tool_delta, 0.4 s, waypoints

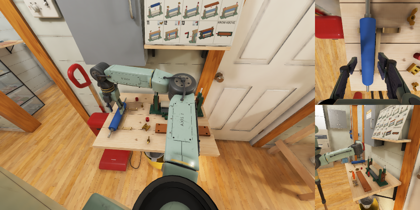R -251 465 448, 0 100 0, 100 0 -8, 56. Base. Head 21 43. Camera 540, 0 69 73, 100 0 0

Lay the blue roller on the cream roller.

R501501531500500500500 B500500500 E499499
